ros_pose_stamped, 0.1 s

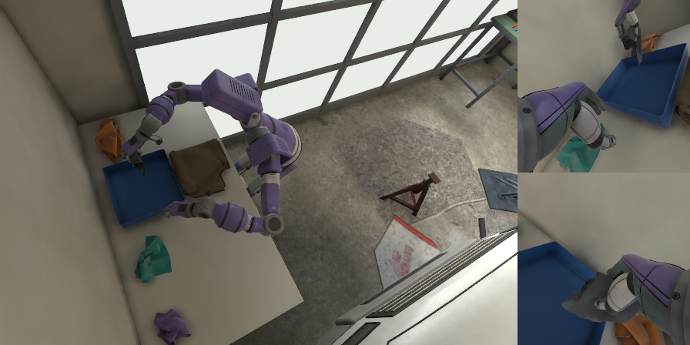R 650 -57 186, 13 3 -99, 97 22 13, 14, tips 16 30 124, 21 59 126, 4 58 125, -13 55 122. L 526 265 164, 15 -8 -99, -85 50 -17, 51, tips 15 -14 124, 21 -80 126, 4 -80 126, -12 -81 122. Base. Camera 530 757 1469, -29 -38 -87, -92 37 15
right_pose: {position: {x: 0.6504, y: -0.0569, z: 0.1859}, orientation: {x: 0.621, y: 0.781, z: 0.052, w: 0.039}}
right_gripper: {position: 0.0135}
right_thumb: {thumb_x: 0.0160, thumb_y: 0.0303, thumb_z: 0.1244}
right_index: {index_x: 0.0213, index_y: 0.0592, index_z: 0.1256}
right_middle: {middle_x: 0.0037, middle_y: 0.0585, middle_z: 0.1252}
right_ring: {ring_x: -0.0133, ring_y: 0.0547, ring_z: 0.1225}
left_pose: {position: {x: 0.5261, y: 0.2653, z: 0.1638}, orientation: {x: -0.495, y: 0.864, z: -0.073, w: 0.044}}
left_gripper: {position: 0.0515}
left_thumb: {thumb_x: 0.0152, thumb_y: -0.0135, thumb_z: 0.1242}
left_index: {index_x: 0.0210, index_y: -0.0801, index_z: 0.1257}
left_middle: {middle_x: 0.0038, middle_y: -0.0799, middle_z: 0.1255}
left_ring: {ring_x: -0.0124, ring_y: -0.0806, ring_z: 0.1217}
base: {forward: 0.0000, left: 0.0000, turn_left: 0.000}

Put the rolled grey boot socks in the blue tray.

right_pose: {position: {x: 0.6758, y: -0.0550, z: 0.1811}, orientation: {x: 0.636, y: 0.767, z: 0.064, w: 0.053}}
right_gripper: {position: 0.0000}
right_thumb: {thumb_x: 0.0168, thumb_y: 0.0482, thumb_z: 0.1190}
right_index: {index_x: 0.0205, index_y: 0.0479, index_z: 0.1215}
right_middle: {middle_x: 0.0042, middle_y: 0.0538, middle_z: 0.1231}
right_ring: {ring_x: -0.0128, ring_y: 0.0530, ring_z: 0.1218}
left_pose: {position: {x: 0.5262, y: 0.2653, z: 0.1637}, orientation: {x: -0.495, y: 0.865, z: -0.073, w: 0.044}}
left_gripper: {position: 0.0517}
left_thumb: {thumb_x: 0.0154, thumb_y: -0.0134, thumb_z: 0.1242}
left_index: {index_x: 0.0210, index_y: -0.0796, index_z: 0.1257}
left_middle: {middle_x: 0.0038, middle_y: -0.0793, middle_z: 0.1255}
left_ring: {ring_x: -0.0124, ring_y: -0.0799, ring_z: 0.1217}
base: {forward: -0.0001, left: -0.0001, turn_left: 0.000}
